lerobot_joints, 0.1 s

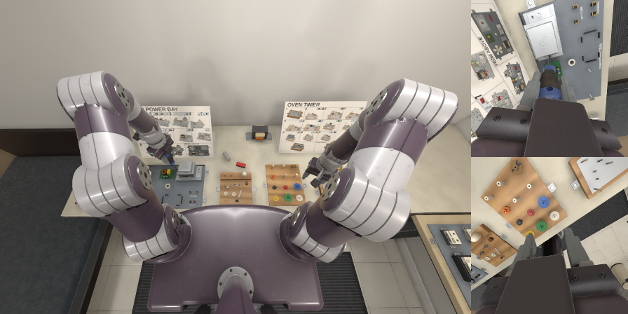R joints 31 10 44 113 2 12 -5, 310 -329 208, 0 0 -100, -47 -88 0, 52. L joints 18 24 33 99 1 24 -135, 416 301 211, -1 0 -100, -90 43 1, 32. Torso joints 905. Base. Camera 32 0 905, 48 0 -87, -1 -100 0
{"right_j1.pos": 31.3, "right_j2.pos": 9.7, "right_j3.pos": 44.0, "right_j4.pos": 113.5, "right_j5.pos": 1.9, "right_j6.pos": 11.8, "right_j7.pos": -5.4, "right_grip.pos": 55, "left_j1.pos": 18.4, "left_j2.pos": 23.6, "left_j3.pos": 32.8, "left_j4.pos": 99.4, "left_j5.pos": 0.9, "left_j6.pos": 23.8, "left_j7.pos": -134.8, "left_grip.pos": 35, "t1.pos": 904.5, "forward.pos": 0.0, "left.pos": 0.0, "turn_left.pos": 0.0}

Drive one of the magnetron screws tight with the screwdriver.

{"right_j1.pos": 31.4, "right_j2.pos": 9.6, "right_j3.pos": 44.1, "right_j4.pos": 113.5, "right_j5.pos": 1.9, "right_j6.pos": 11.7, "right_j7.pos": -5.5, "right_grip.pos": 55, "left_j1.pos": 18.3, "left_j2.pos": 23.2, "left_j3.pos": 33.0, "left_j4.pos": 99.8, "left_j5.pos": 0.7, "left_j6.pos": 23.3, "left_j7.pos": -117.5, "left_grip.pos": 0, "t1.pos": 904.8, "forward.pos": 0.1, "left.pos": -0.1, "turn_left.pos": 0.0}
